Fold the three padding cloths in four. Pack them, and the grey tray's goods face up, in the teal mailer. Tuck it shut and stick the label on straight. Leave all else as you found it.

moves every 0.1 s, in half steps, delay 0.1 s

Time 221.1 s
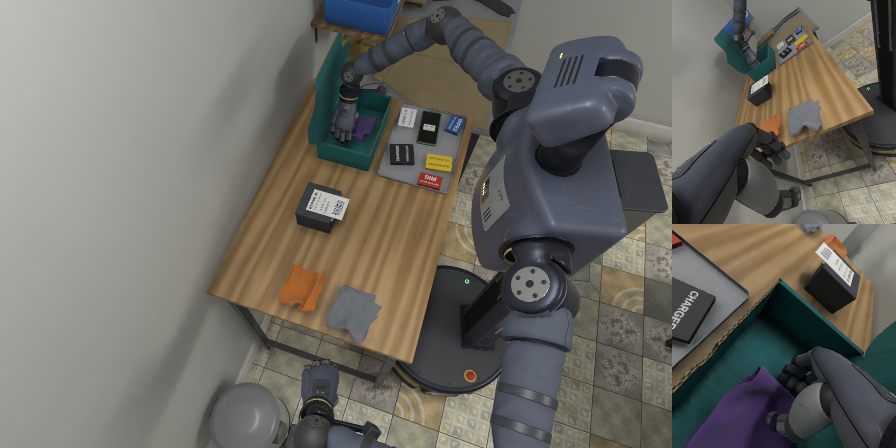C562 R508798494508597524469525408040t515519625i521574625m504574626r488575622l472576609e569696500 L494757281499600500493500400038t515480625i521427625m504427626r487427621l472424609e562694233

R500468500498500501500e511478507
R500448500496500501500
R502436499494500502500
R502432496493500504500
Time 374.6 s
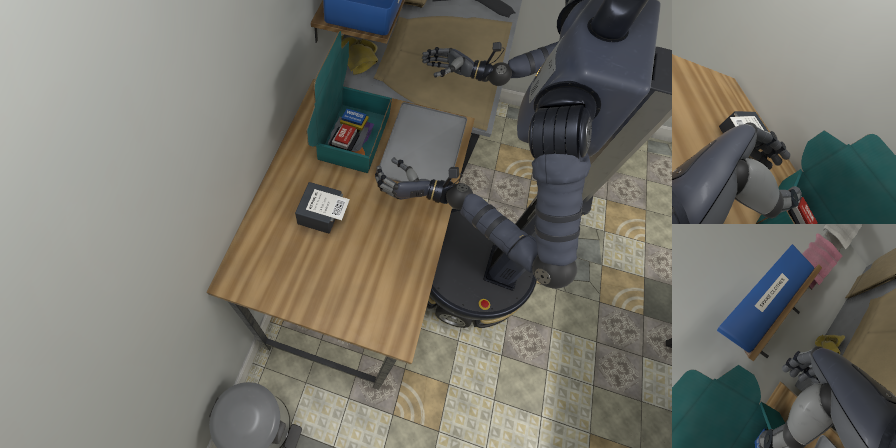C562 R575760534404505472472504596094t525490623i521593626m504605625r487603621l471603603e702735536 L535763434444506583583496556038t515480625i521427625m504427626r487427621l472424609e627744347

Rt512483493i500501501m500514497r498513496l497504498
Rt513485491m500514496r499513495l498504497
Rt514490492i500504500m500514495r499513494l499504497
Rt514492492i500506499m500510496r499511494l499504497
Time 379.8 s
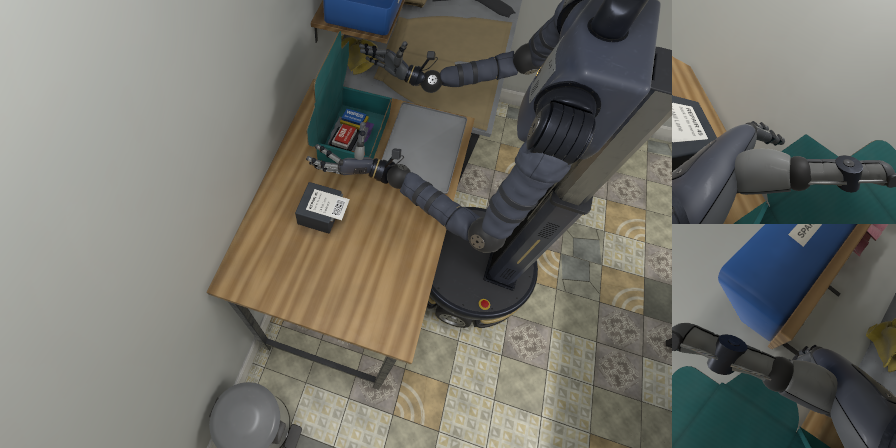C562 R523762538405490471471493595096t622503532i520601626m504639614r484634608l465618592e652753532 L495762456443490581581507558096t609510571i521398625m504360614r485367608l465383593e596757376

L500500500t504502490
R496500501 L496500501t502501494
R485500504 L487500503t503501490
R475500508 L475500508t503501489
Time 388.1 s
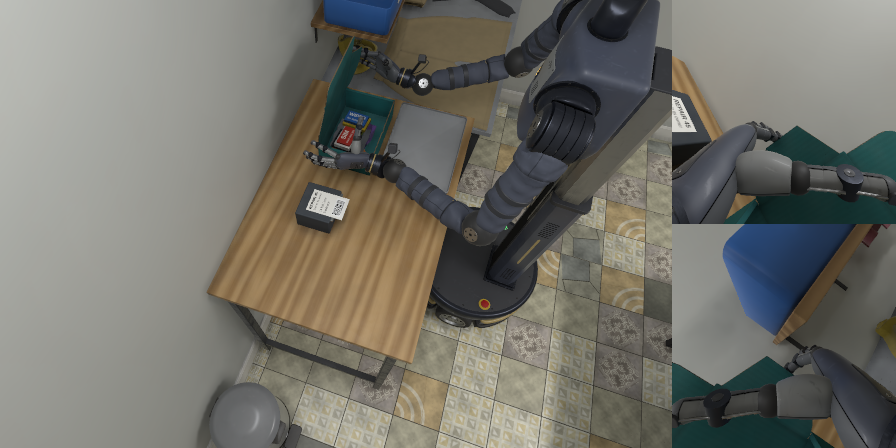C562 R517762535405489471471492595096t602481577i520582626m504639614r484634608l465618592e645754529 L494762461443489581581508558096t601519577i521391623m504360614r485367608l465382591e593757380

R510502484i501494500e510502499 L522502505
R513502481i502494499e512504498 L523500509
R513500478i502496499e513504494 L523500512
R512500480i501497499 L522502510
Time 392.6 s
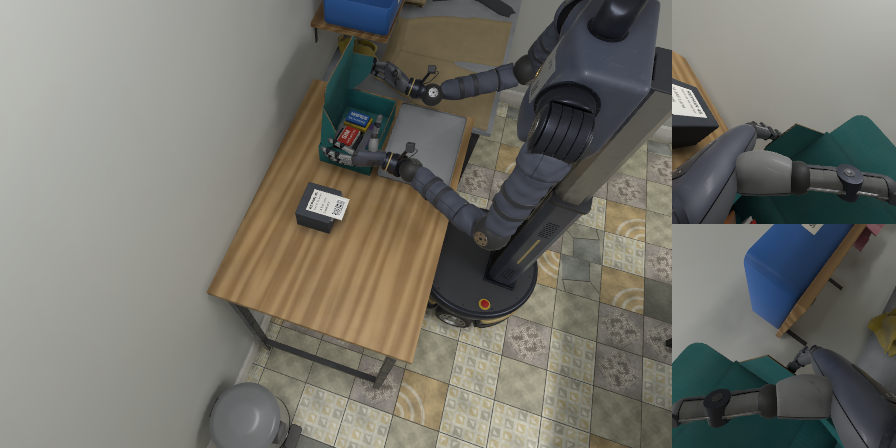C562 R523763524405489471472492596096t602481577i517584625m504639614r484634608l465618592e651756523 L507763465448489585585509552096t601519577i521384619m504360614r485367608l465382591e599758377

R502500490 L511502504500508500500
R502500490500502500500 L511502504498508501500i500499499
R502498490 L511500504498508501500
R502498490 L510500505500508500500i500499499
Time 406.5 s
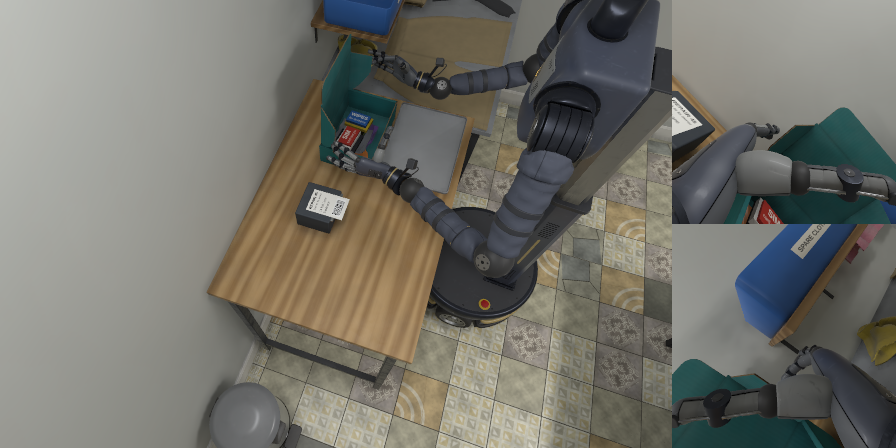C562 R528761530404491474474494596096t602481577i516577625m504639614r484634608l465618592e656757523 L513761458472498596595512528096t601519577i523378617m504375621r482355597l462377585e594750358

R482500491 L492498515
hold
hold
hold
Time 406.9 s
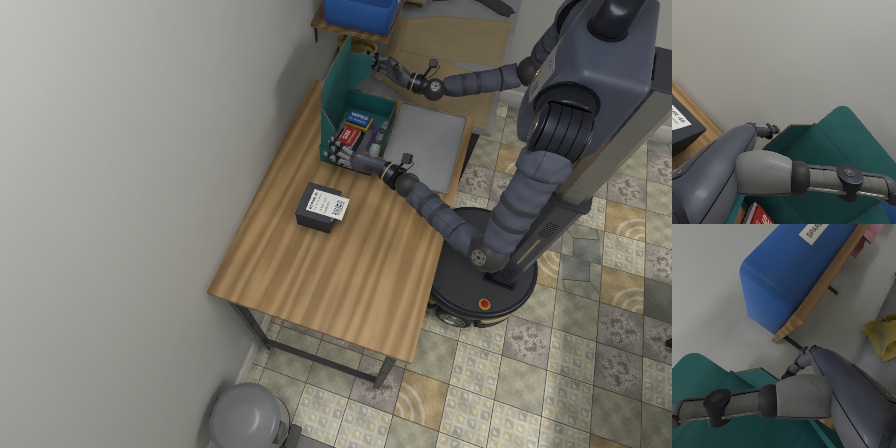C562 R524761529404491474474494596096t602481577i516577625m504639614r484634608l465618592e654757522 L511761461472498596595512528096t601519577i523378617m504375621r482355597l462377585e593751360

hold
hold
L499502498
hold
hold
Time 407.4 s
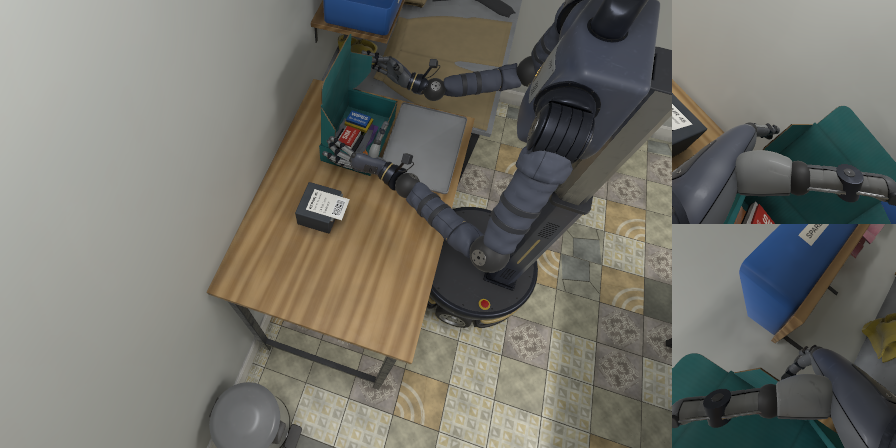C562 R525761529404491474474494596096t602481577i516577625m504639614r484634608l465618592e654757522 L511761460472498596595512528096t601519577i523378617m504375621r482355597l462377585e593750360

hold
R500500497 L501500504
R500500494 L504500507
R499500490 L505500512
R500500487501500502500 L506500516
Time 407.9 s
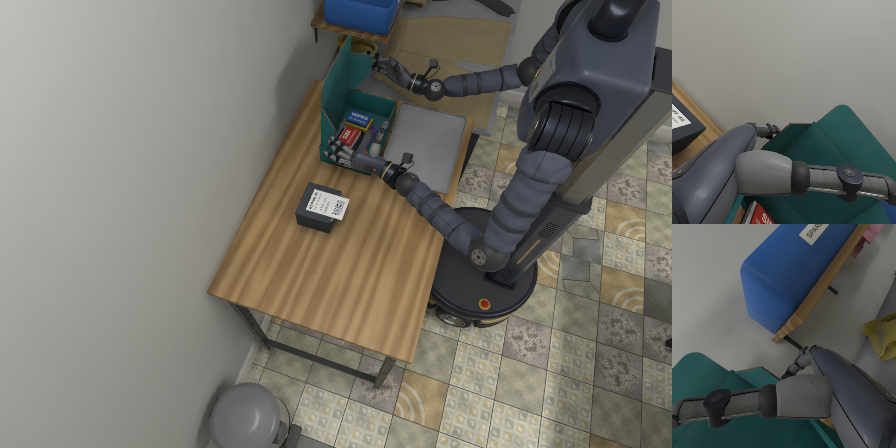C562 R525761528404492474474494596096t602481577i516577625m504639614r484634608l465618592e654757521 L511761462472498596595512528096t601519577i523378617m504375621r482355597l462377585e593751361

R500500482 L508500522
R500500479e498502494 L512498524i499498499
R501500476 L514498522i499496497
R499498474 L515500521i500495496e507508515
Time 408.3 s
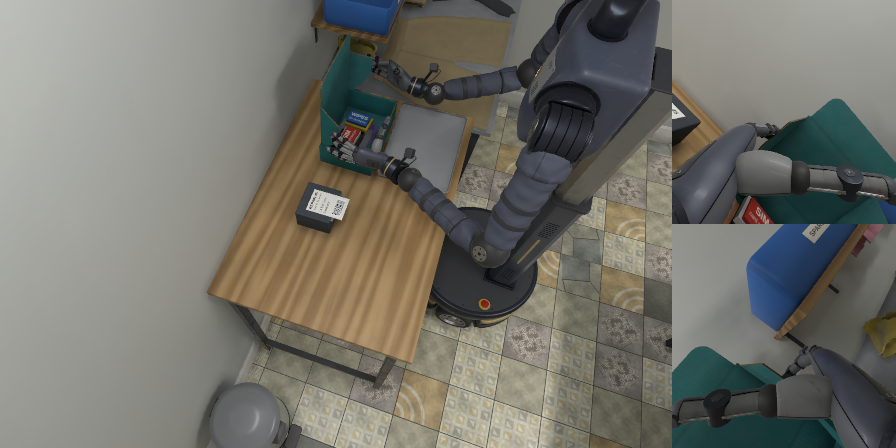C562 R525761523404491474474493596096t602481577i516578625m504639614r484634608l465618592e654758520 L514761466472498596595511528096t601519577i522377616m504375621r482355597l462377585e596753365

R498500473 L515500521i501495496e507506515
R498500473 L515500521i501496497m501501500e509506516
R495500473500502500500 L514500522i501500500m501503500e509508516
R494500474500504500500i500498500 L512500524i500501501m501504501e506508519
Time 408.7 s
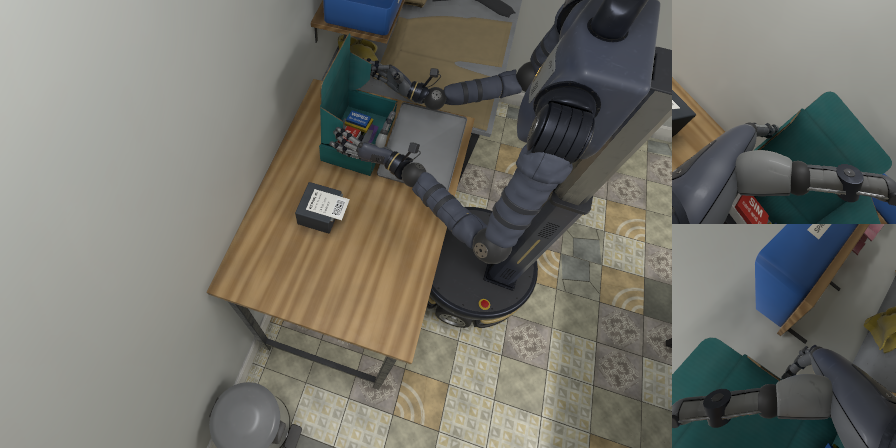C562 R524761517404491475475494597096t602481577i516579625m504639614r484634608l465618592e653758516 L517761472472498596595512528096t601519577i523377616m504373620r482355597l462377585e597755368

R489500475500504500500 L509498526i500501501m501506502e505508522
R488498473500504500500 L508500525i500501500m501507503e502506521
R485498476500504500500 L505500525m501508504e501506523
R483500477500504500500 L502498524m501508505e500506521
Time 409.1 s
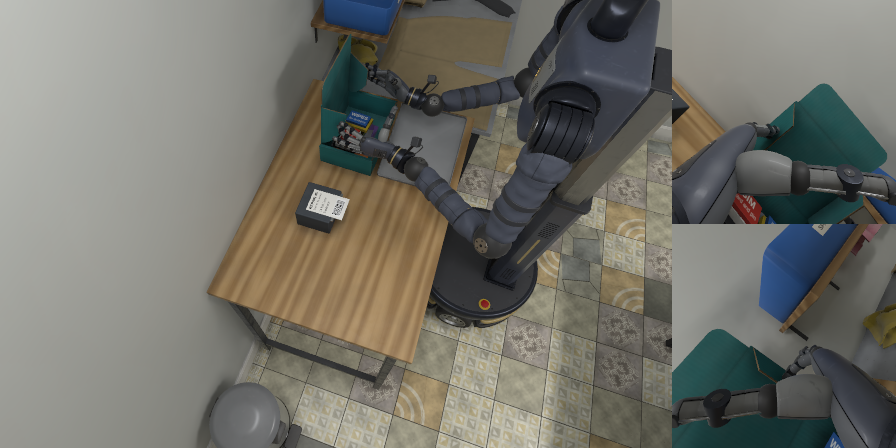C562 R521761513403491478478494597096t602481577i515579625m504639614r484634608l465618592e650759510 L518761476472498596595512528096t601519577i523381618m505376621r482355597l462377585e599756373

R482500479500504500500 L499498527m500507504e497506524
R482500481500504500500 L498500525m499504503e497506524
R479498484500504500500 L495500525m498500500e494504524
R477500485499504498500 L492500525m497495497e493504522
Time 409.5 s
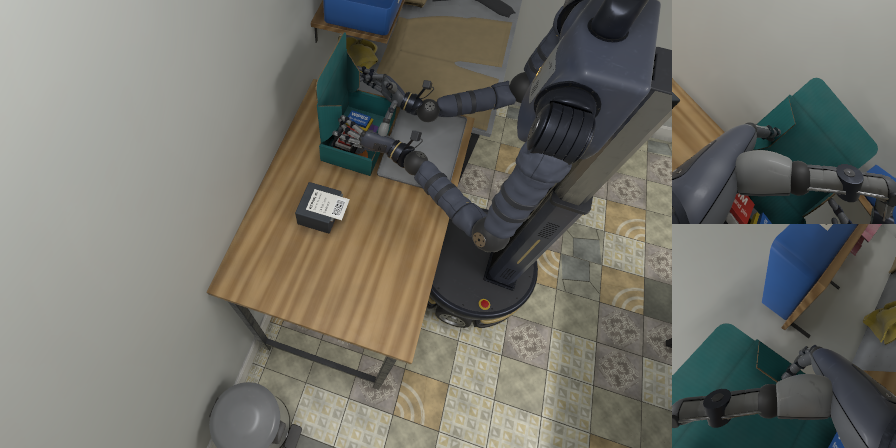C562 R517761509402491481482494598096t602481577i516579625m504639614r484634608l465618592e645759506 L518761482472498596595512528096t601519577i523382619m504377623r482355597l462377585e598758378

R477500488499504498500 L490500522500500500500m497493495e491502521
R481500493 L491500518m498493495e490502516
R485498494500502500500 L492500512m499496496
R489500496 L494502508m501500499
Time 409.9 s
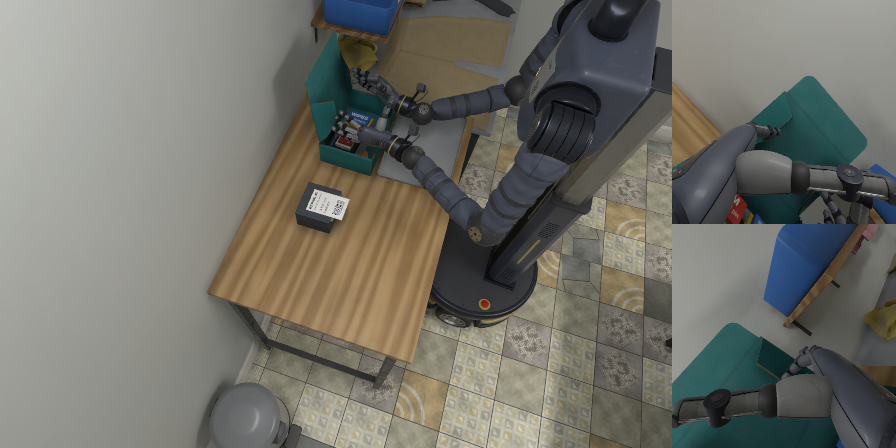C562 R513761507402491483484494599096t602481577i516578625m504639614r484634608l465618592e641759503 L516761485471498596595512529096t601519577i523382619m503370618r482355597l462377585e596758381

Lm502506503
L498500501m503506505
hold
Lm502505504
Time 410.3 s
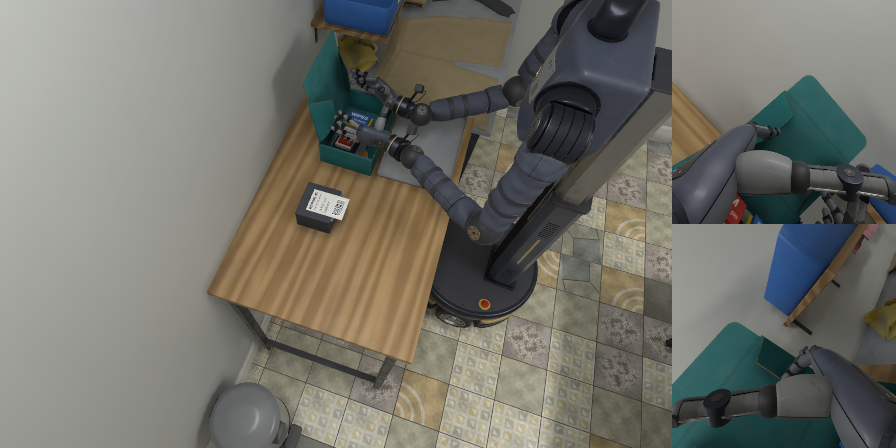C562 R513761507402491484484494599096t602481577i516578625m504639614r484634608l465618592e640759503 L516761485471498596595512529096t601519577i523382619m505373620r482355597l462377585e596758382

Lm501506504
Lm499507504
Lm497506503
Lm495504500
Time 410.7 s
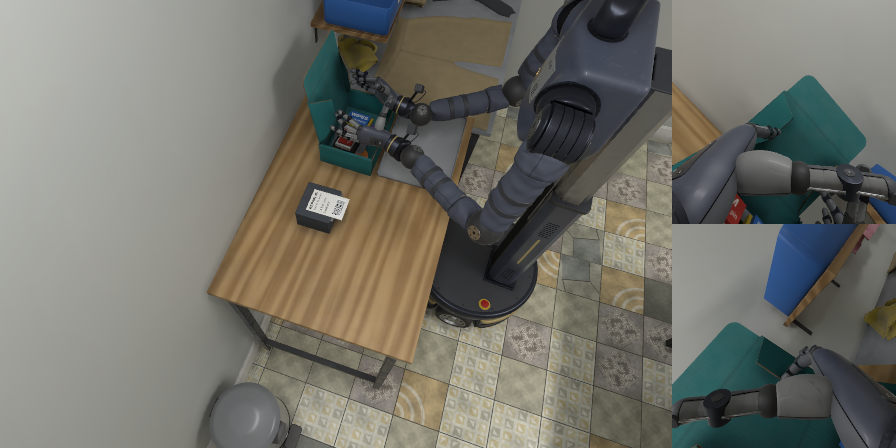C562 R513761507402491484484494599096t602481577i516578625m504639614r484634608l465618592e640759503 L516761485471498596595512529096t601519577i523382619m505378624r482355597l462377585e596758382

Lm494498497
Lm496495495
Lm498491495
L497500500m503489494
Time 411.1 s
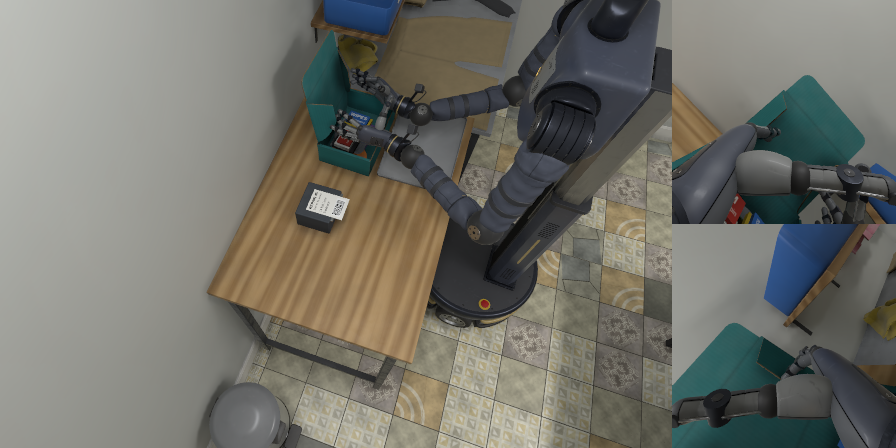C562 R513761507402491484484494599096t602481577i516578625m504639614r484634608l465618592e640759503 L516761486472498596595512528096t601519577i523382619m500375620r482354596l462377585e596758382

Lm507491496r501501502
Lm509496499r501503505
Lm509503503
Lm503506505r500506507
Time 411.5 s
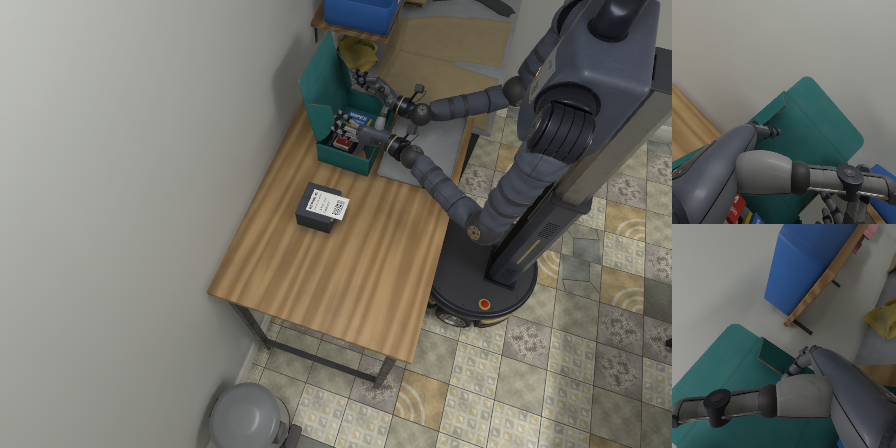C562 R513761507402491484484494599096t602481577i516576625m504639614r484634608l465618592e640759503 L516761485471498596595512529096t601519577i523382619m511372620r483355598l462377585e596758382

Lm496505503r499502502
Lm494502501r498497496
hold
Lm498500499r498497495
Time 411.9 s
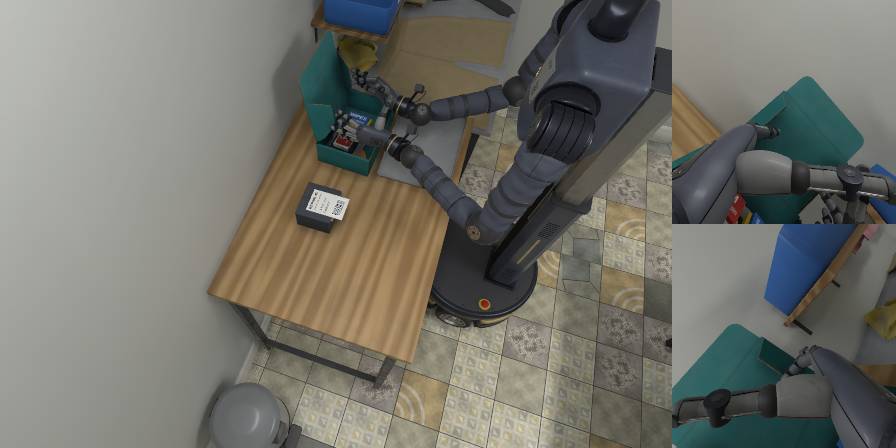C562 R513761507402491484484494599096t602481577i516576625m504639614r484634608l465618592e640759503 L516761486472498596595512528096t601519577i523382619m505375622r482352594l462377585e596758382

Lr499497495
Lm499500500
Lr501503504
Lr502509511
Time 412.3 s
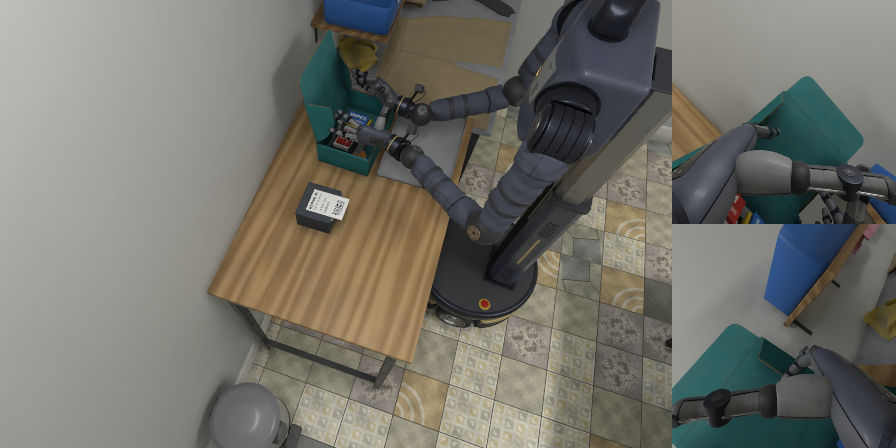C562 R513761507402491484484494599096t602481577i516576625m504639614r484634608l465618592e640759503 L516761486472498596595512529096t601519577i523382619m504375621r481350590l462377585e596758382

Lr502509511
Lr502509510
Lr502507508
Lr501504505
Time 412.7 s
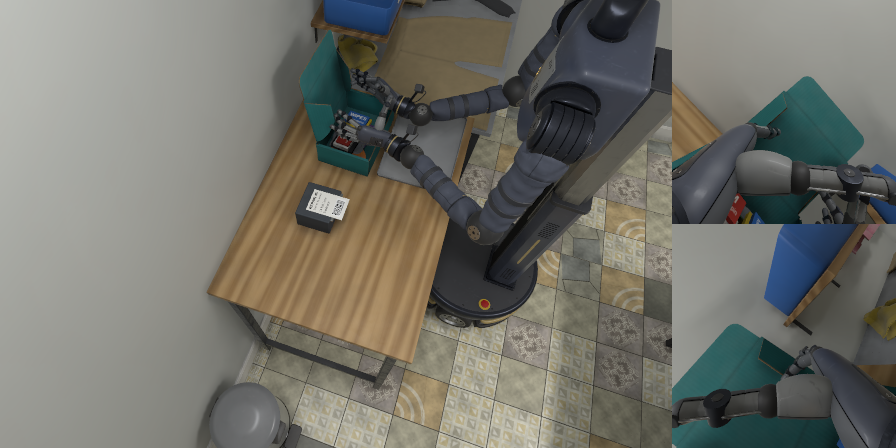C562 R513761507402491484484494599096t602481577i516576625m504639614r484634608l465618592e640759503 L516761486471498596595512529096t601519577i523382619m504375621r483359601l462377585e596758382

Lr500499500
Lr499495495
Lr498495494
Lr498496495
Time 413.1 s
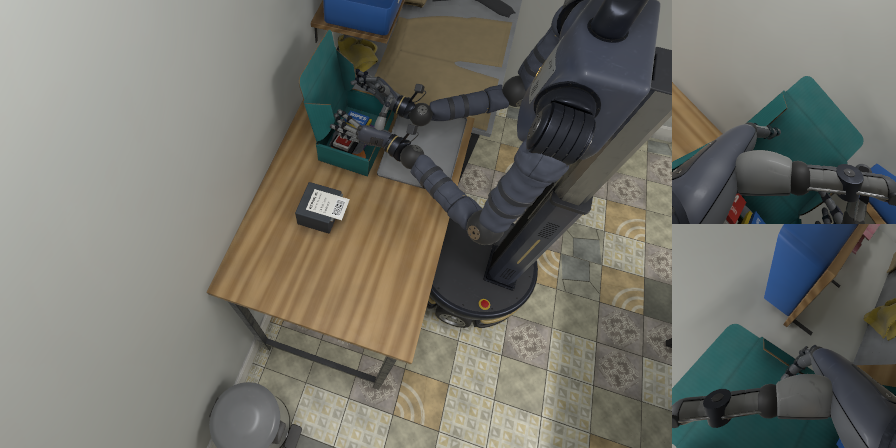C562 R513761507402491484484494599096t602481577i516576625m504639614r484634608l465618591e640759503 L516761486472498596595512528096t601519577i523382619m504375621r483355598l462377585e596758382

Lr498496495
Lr498496495
Rl499499501 Lr499497495
Lr500497495
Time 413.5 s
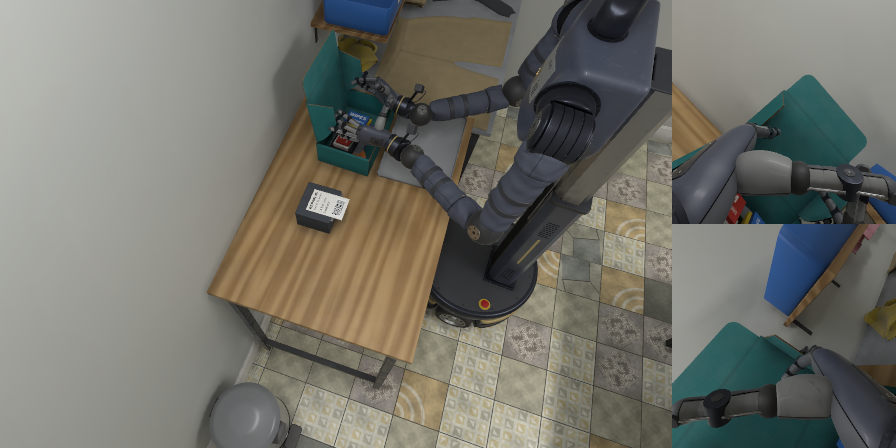C562 R513761507402491484484494599096t602481577i516576625m504639614r484634608l465618591e640759503 L516761486471498596595512529096t601519577i523382618m504375621r481350592l462377585e596758382

Lr501499498
Rl500499501 Lr502505506
Lr503509512
Rl501499501 Lr502509511
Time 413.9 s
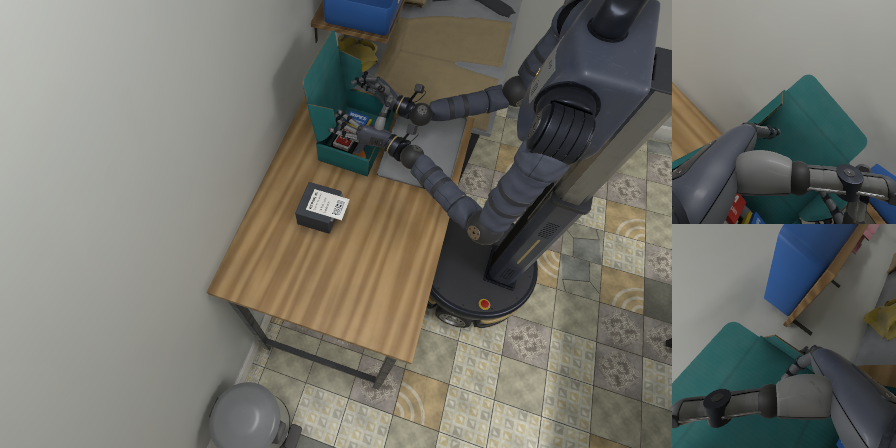C562 R513761507402492484484494599096t602481577i516576625m504639614r484634608l465618592e640759503 L516761486471498596595512529096t601519577i523382618m504375622r483353595l462377585e596758382

Lr502508509
Rl501499500 Lm500499499r501508509
Rl501500499 Lm500497498r501506507
Lm500494497r500505506
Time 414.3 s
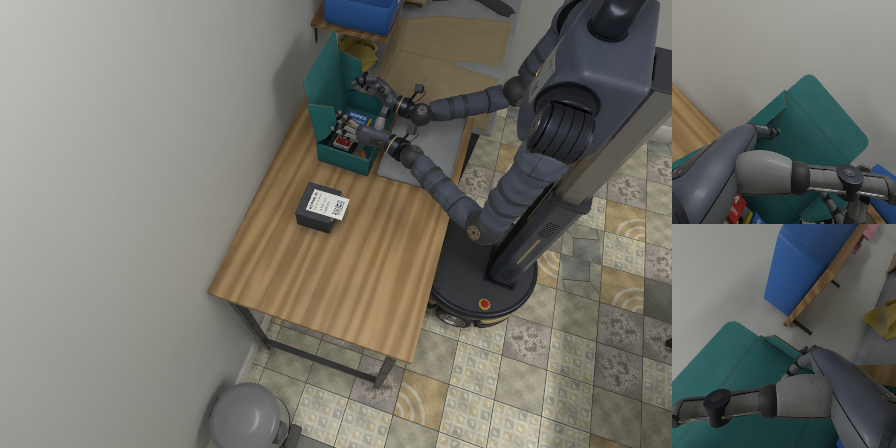C562 R513761507402492484484494599096t602481577i516576625m504639614r484634608l466618591e640759503 L516761485471498596595512529096t601519577i523382618m504378622r483355597l462377585e596758382

Lm500491495r500506507
R500500500l500497504 Lm499490494r500506507
Lm499490494r500507508
Rl499496504 Lr500505506
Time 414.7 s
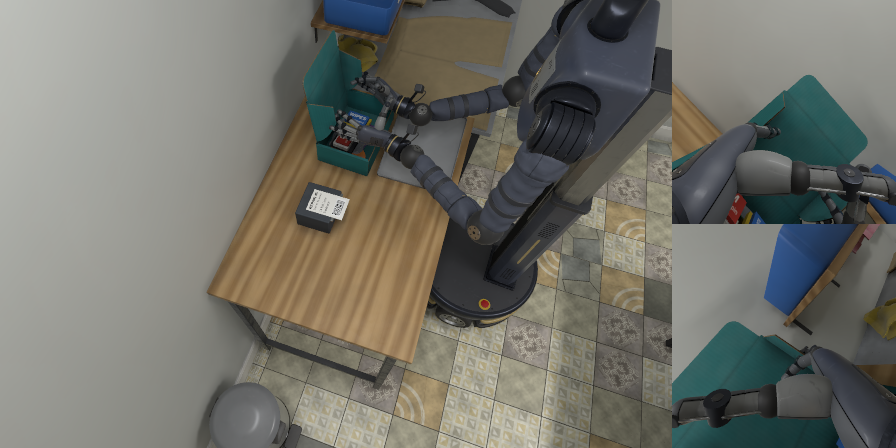C562 R513761507402491484484494599096t602481577i516576625m504639614r484634608l466617593e640759503 L516761486471498596595512529096t601519577i523382618m504373620r482353596l462377585e596758382

Lm499493497r500503503
Rl498500500 Lm500496498r500500499
Rl499503497 Lm500499500r500499498
Rl500503496 Lm500504502r501502502
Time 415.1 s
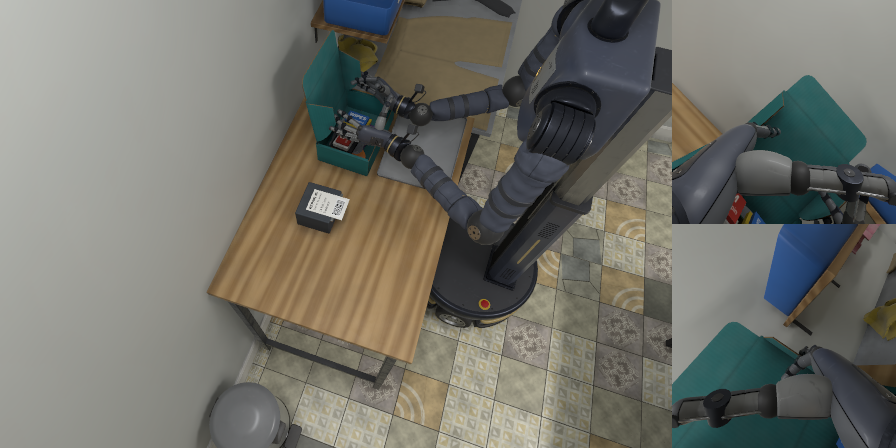C562 R513761507402491484484494599096t602481577i516576625m504639614r484634608l464617593e640759503 L516761486471498596595512529096t601519577i523382618m504370619r482352593l462377585e596758382

Rl501504496 Lm500508504r501507508
Rl502504496 Lm500506503r501509511
Rl502504496 Lm500501500r500508509
Rl500503496 Lm500497498r500507508
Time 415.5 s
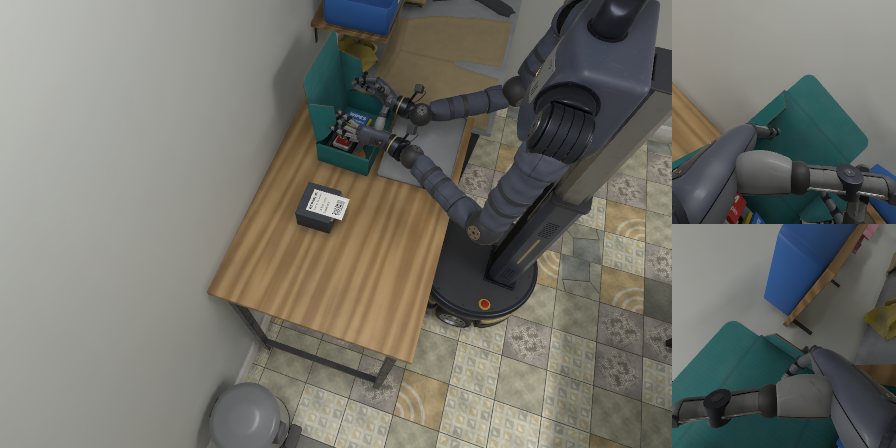C562 R513761507402491484484494599096t602481577i516576625m504639614r484634608l467621588e640759503 L516761486471498596595512529096t601519577i523381618m504378623r482357599l462377585e596758382

Rl499499501 Lm500494497r500505505
Rr500499501 Lm500491495r500503503
Rl498499501 Lm500490495r501500500
Rl497501499 Lm499490494r500498498
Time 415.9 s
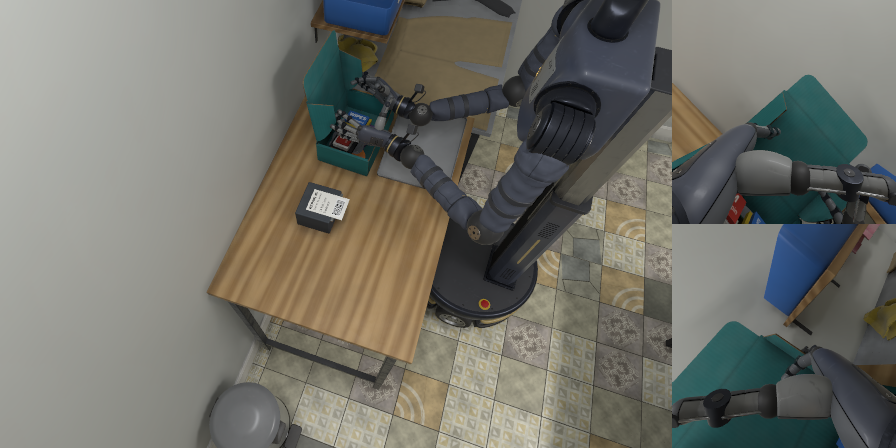C562 R513761507402491484484494599096t602481577i516576625m504639614r484633608l465619590e640759503 L516761486471498596595512529096t601519577i523381618m504372619r482356599l462377585e596758382

Rl496503497 Lm499493496r500497497
Rl499502498 Lm498499500r500498497
Rr500501499l501499501 Lm498506504r500497495
Lm499510506r500496495
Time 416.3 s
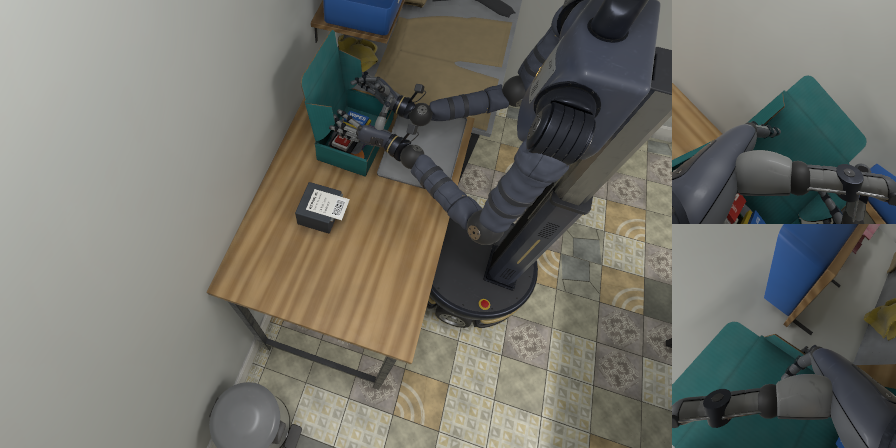C562 R513761507402491483484494599096t602481577i516576625m504639614r484634608l464620589e640759503 L516761486471498596595512529096t601519577i523381618m503370619r483354596l462377585e596758382

Rl502498502 Lr499496495
Lm500504502r499497495
Rl502498502 Lr499498496
Rr500499500l502497503 Lr498497495
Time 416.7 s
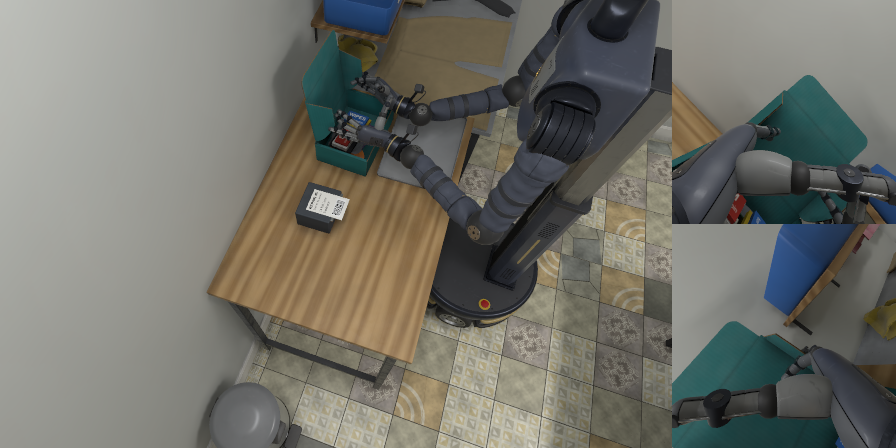C562 R513761507402491484484494599096t602481577i516576625m504639614r484634608l465619591e640759503 L516761486471498596595512529096t601519577i523381618m503378623r482350591l462377585e596758382

Rl502496504
Rl501496503
Lr499501501
Rl500500499 Lr500504506
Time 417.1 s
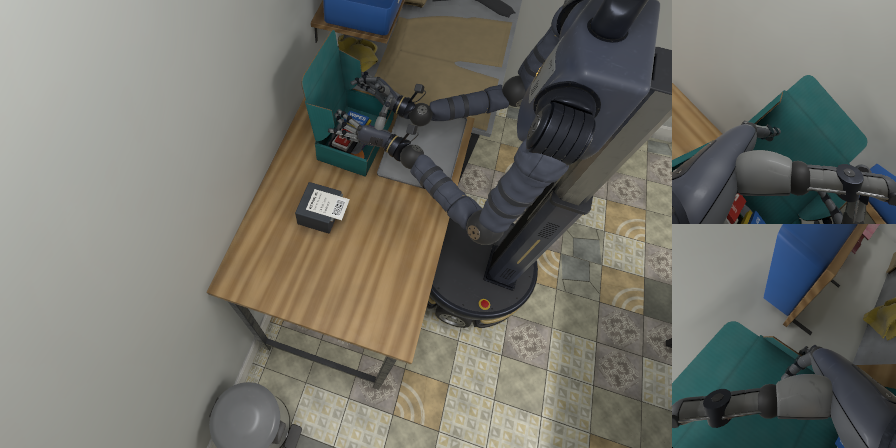C562 R513761507402491484484494599096t602481577i516576625m504639614r484633608l466615594e640759503 L516761486472498596595512529096t601519577i523381618m503378623r481348588l462377585e596758382

Rl499503497 Lr501506508
Lr502504506
Rl501499501 Lr503500500
Rl502497504 Lr503496495
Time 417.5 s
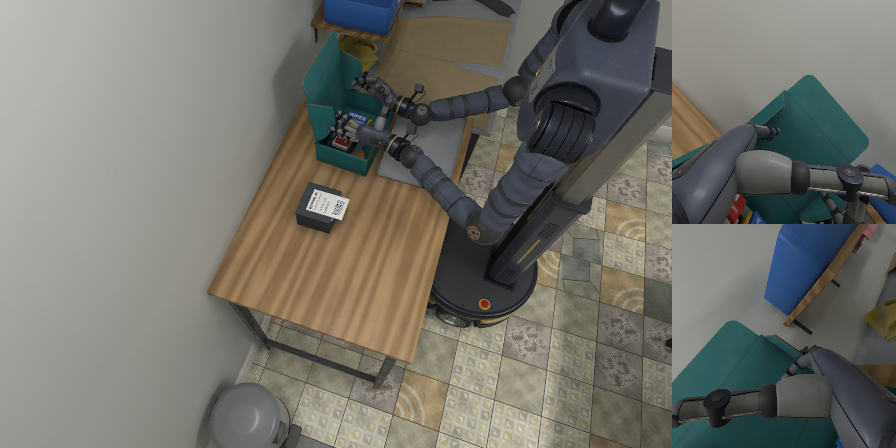C562 R513761507402491484484494599096t602481577i516576625m504639614r484633608l465618591e640759503 L516761486472498596595512529096t601519577i523381618m503378623r483353595l462377585e596758382

hold
Rl502497503 Lr501496495
Rl501499501 Lr499497495
Rl500502498 Lr497498497
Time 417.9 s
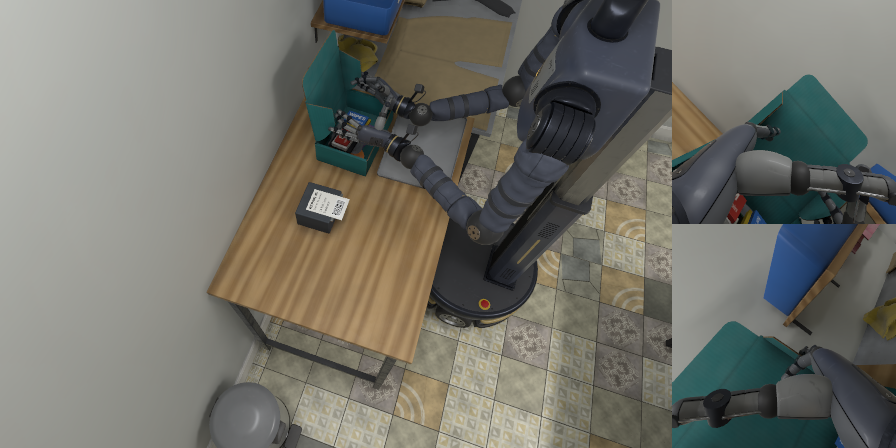C562 R513761507402491484484494599096t602481577i516576625m504639614r484633608l466616594e640759503 L516761486472498596595512528096t601519577i523381618m503378623r483348588l462377585e596758382

Rl499503496 Lr496503504
Rl499503496 Lr496509511
Lr497509512
Rl499503496 Lr499510511
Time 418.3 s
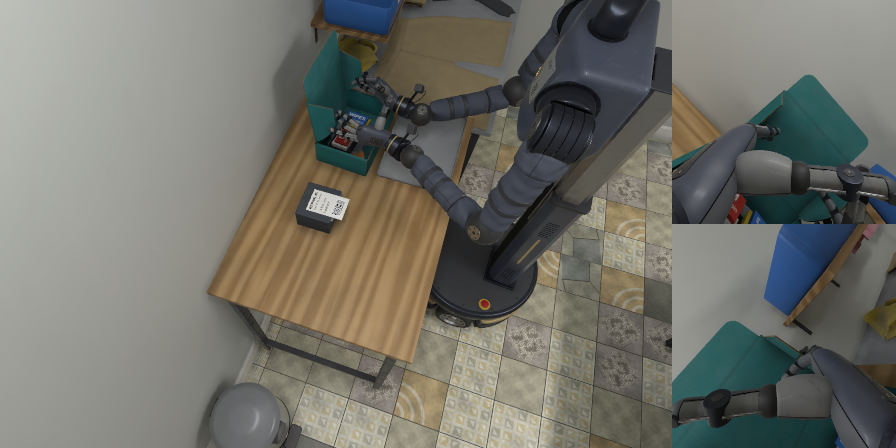C562 R513761507402491484484494599096t602481577i516576625m504639614r484633608l465618592e640759503 L516761486471498596595512529096t601519577i523381618m503378623r479354596l462377585e596758382

Lr502509510
Rl499503496 L501500502r505510510
Lr507506507
Rl499503496 Lr507501501
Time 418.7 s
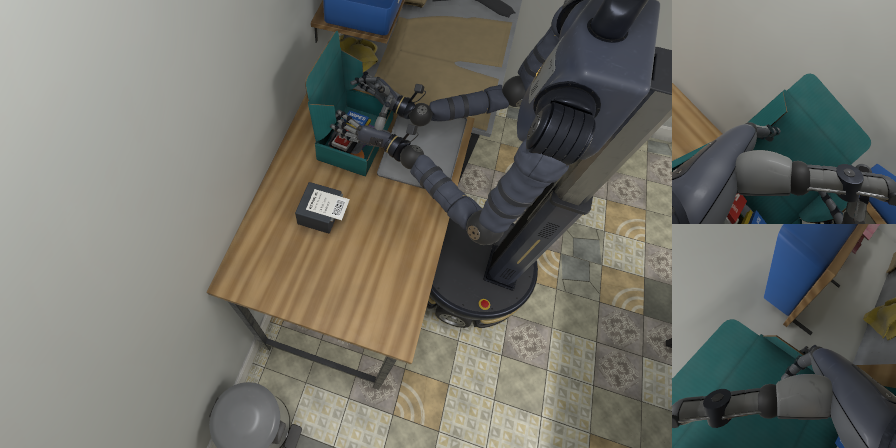C562 R513761507402491484484494599096t602481577i516576625m504639614r484633608l465619591e640759503 L516761486471498596595512529096t601519577i523381618m503378623r483361604l462377585e596758382

Lr505494494
Rl499503496 Lr501491489
Lr496491489
Rl499503496 Lr491493490
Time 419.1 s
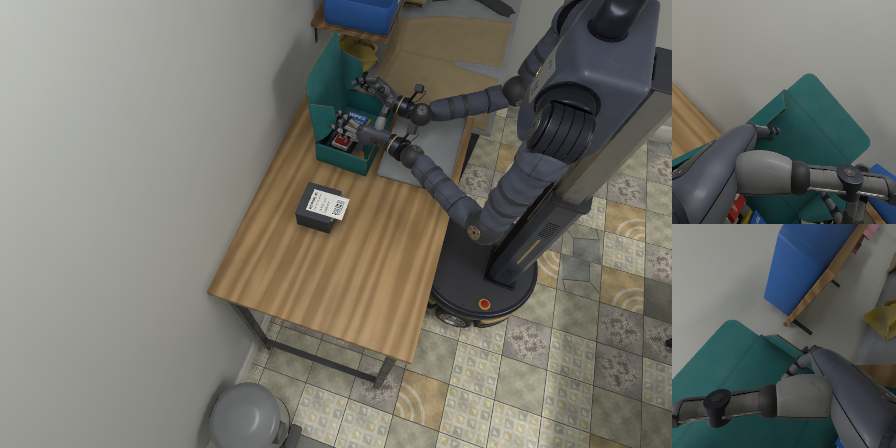C562 R513761507402491484484494599096t602481577i516576625m504639614r484633608l465620590e640759503 L516761486472498596595512529096t601519577i523380618m503378623r485351592l462377585e596758382

R504500502 L502498496i500498499r489497496
R509498508l499503496 L505498488r490504504
R516496513498498501500 L507498481r494510512
R521496516500496503500l499502498 L509496477r501508510
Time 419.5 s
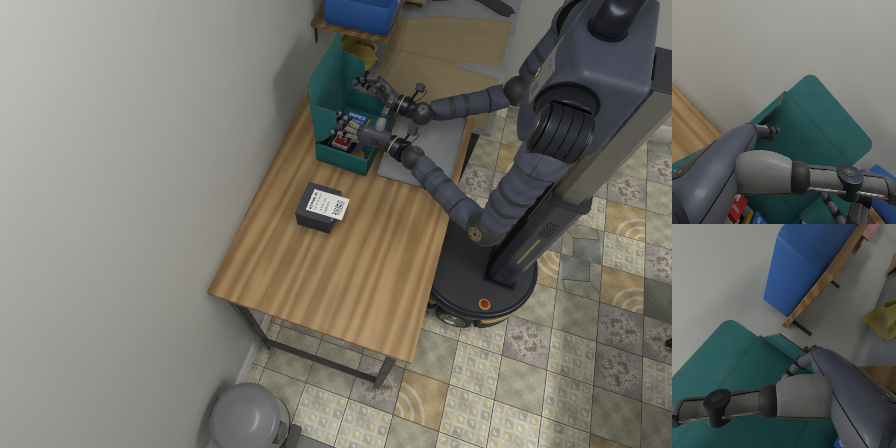C562 R515760509402491483483495598096t602481577i516576625m504639614r484633608l464621589e642759504 L517760483471498596595512529096t601519577i523379617m503378623r475356598l462377585e597758380

R524498519500496500500l499500500 L509496474r507500501
R521498522500496500500l500499501 L506498474r510495495
R520500520500496500500l501497503 L504500473r510495495
R520504520500494500500 L500502472r509496494
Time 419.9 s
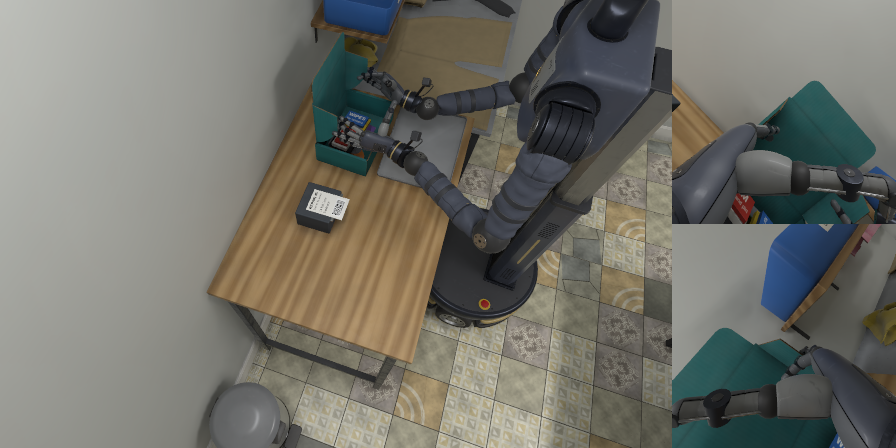C562 R520760513403491479480494598096t602481577i516576625m504639614r484633608l464619590e647760508 L518760477472498596595512528096t601519577i523379617m503378623r486353595l462377585e599757374

R519504523500494500500l501498502 L498504473r500498497
R516506525500496500500 L497504471r496502502
R515504527500496500500 L495504473r495503504
R512502527501494502500 L492504475r497503504
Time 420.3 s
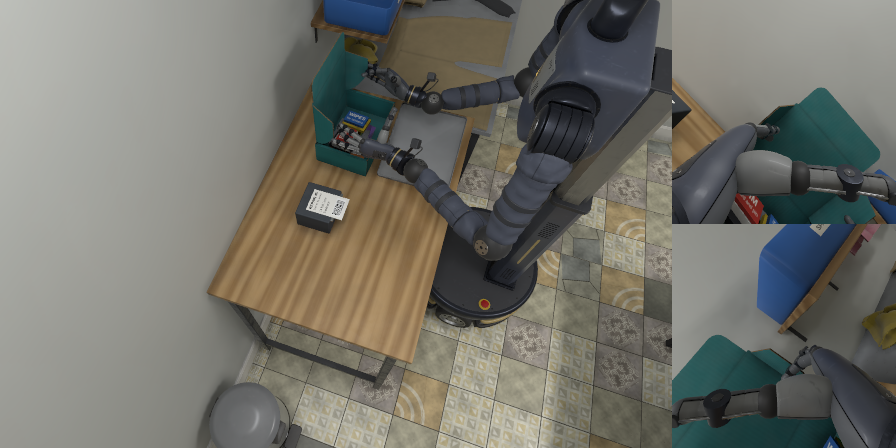C562 R523761518403491476476494597096t602481577i516576625m504639614r484633608l465618592e652759513 L517761471472498596595512528096t601519577i523379617m503378623r484354596l462377585e598755369

R508502522 L492502481
R504502517502496499500 L493502485
R503500510 L495500491
hold
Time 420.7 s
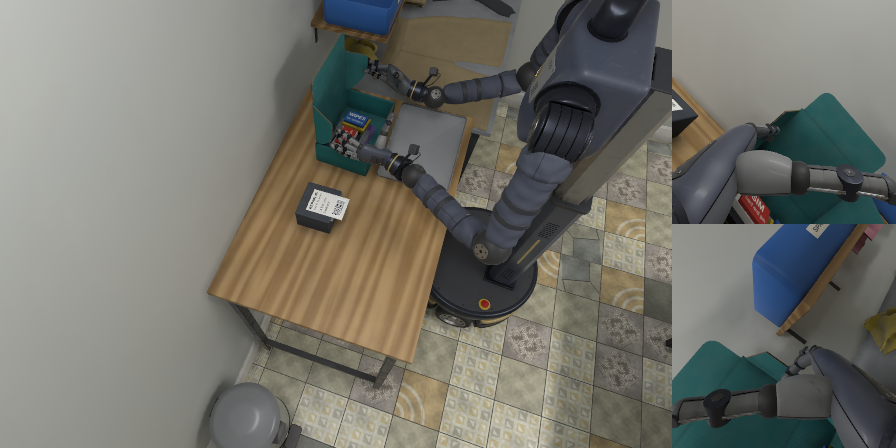C562 R524762521404491473474493596096t602481577i516576625m504639614r484633608l465618592e653758518 L516761468472498596595512528096t601519577i523379617m503378623r482355598l462377585e597754366

hold
hold
R510500499499498498500 L506500495499500498500
R520500499499494498500 L514500488500500497500
R528500502499490496500e530492527 L516498481500500494500
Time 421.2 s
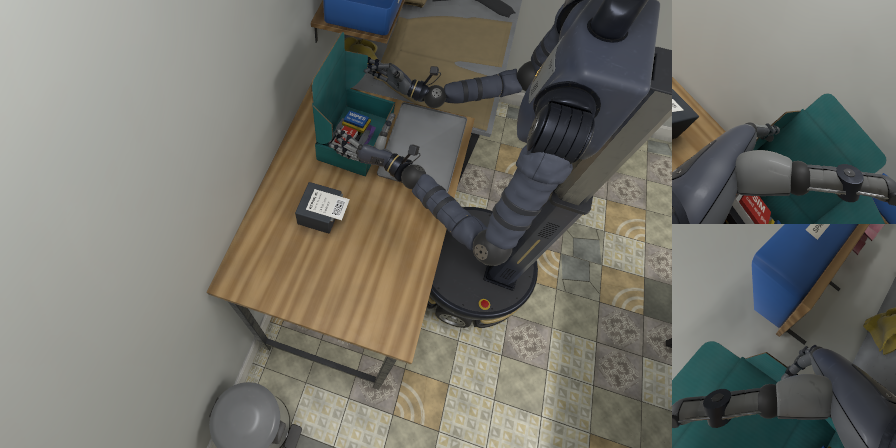C562 R526762521404492472472494596096t602481577i516576625m504639614r484633608l465618592e656758519 L517761467472498596595511528096t601519577i523379617m503378623r482355598l462377585e598754365

R532500507498488494500 L512498477502498493500
R529504515498486494500 L504498473502498493500
R522508523499484493500 L497498471501498492500
R517514530499484493500 L491496468501498492500
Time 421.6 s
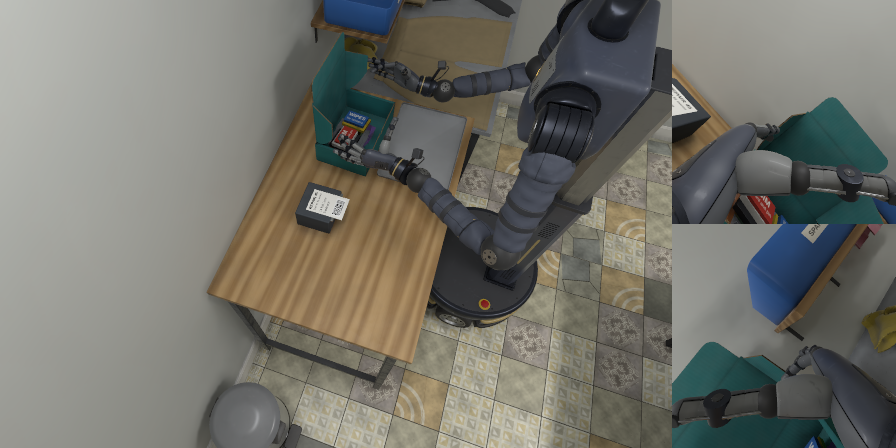C562 R532762523407495464464497593096t602481577i516576625m504639614r484633608l465618592e663755527 L518761462471499596595506529096t601519577i523379617m503378623r482355598l462377585e602753361

R516518534498486494500 L492496465501500492500e504488473
R512518532498488494500 L493496470500500494500
R508514525499492496500 L493496477502498496500
R504506515500496497500 L498496488
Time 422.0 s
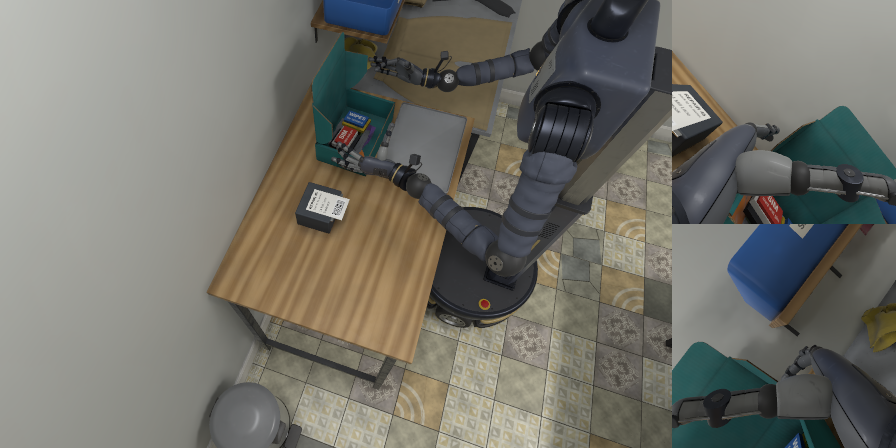C562 R535766529411499454454500589096t602481577i516576625m504639614r484633608l465618592e665750536 L516760455470500595595500530096t601519577i523379617m503378623r482355598l462377585e603751356

hold
R500500500
hold
Ri500501500
Rt504515503i500512500m500501499
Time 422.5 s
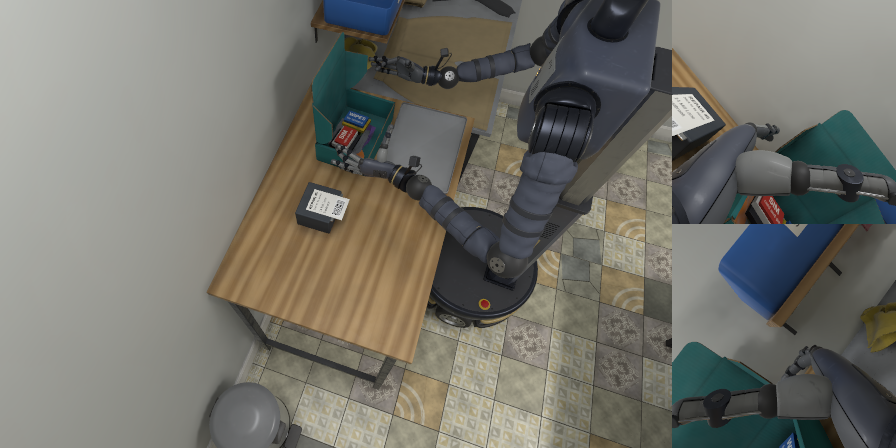C562 R535767530411500454454500589096t602481577i516576625m504639614r484633608l465618592e665750537 L516760455470500595595500530096t601519577i523379617m503378623r482355598l462377585e603751356

Rt506549504i502533496m500505496r500503499l500501499 L500500500
Rt492585501i507554482m500509492r499505496l498502498
Rt460599495i508547477m501511491r498508493l496503496
Rt453573494i508527482m501509492r498508492l496504495
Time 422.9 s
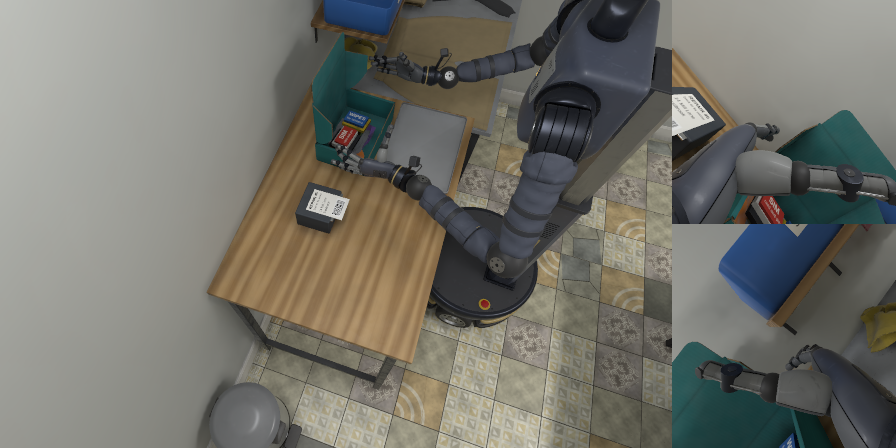C562 R535767530411500454454500589060t598564579i522629610m504649606r483639604l463620590e665750537 L516760455470500595595500530096t601519577i523379617m503378623r482355598l462377585e603751356

Rt463538495i505511491r499506494
Rt485511498i503507493l498502497
Rt492505500i500496502m500497503r500500499
Rt498500501i498473512m500479514r501490508l500497502
